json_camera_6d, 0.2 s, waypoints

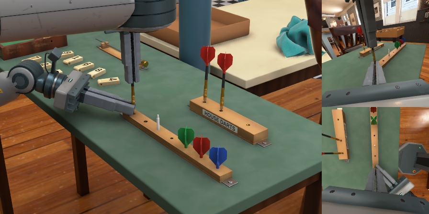R -66 -70 1218, 2 90 43, -90 20 -38, 5. L -74 2 1254, 96 29 -4, -17 43 -89, 6. Base. Camera 1432, -2 -90 -44
{"right": {"position": [-0.066, -0.070, 1.218], "rotation": [0.430, 0.379, -0.819, -0.903, 0.204, -0.379], "gripper": 0.005}, "left": {"position": [-0.074, 0.002, 1.254], "rotation": [0.240, -0.856, -0.459, -0.165, 0.430, -0.888], "gripper": 0.006}, "base": [0.000, 0.000, 0.000]}

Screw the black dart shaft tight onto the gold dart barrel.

{"right": {"position": [-0.066, -0.071, 1.218], "rotation": [0.431, 0.380, -0.818, -0.902, 0.202, -0.382], "gripper": 0.045}, "left": {"position": [-0.075, 0.002, 1.254], "rotation": [0.250, -0.851, -0.461, -0.161, 0.433, -0.887], "gripper": 0.000}, "base": [-0.001, 0.000, 0.000]}
